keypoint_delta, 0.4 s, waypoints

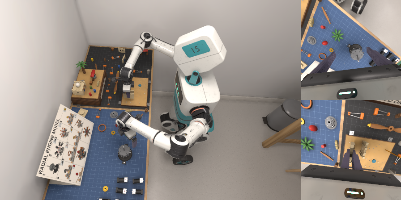R -110 1208 785, 1 100 1, 3 -1 100, 9. L -94 1146 433, 0 100 0, 66 0 -75, 128. Base. Camera 1314, 4 85 53, 100 -4 0

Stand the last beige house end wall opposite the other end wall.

R495539492498499508498500490 L500500500500500500500500500 B500500500
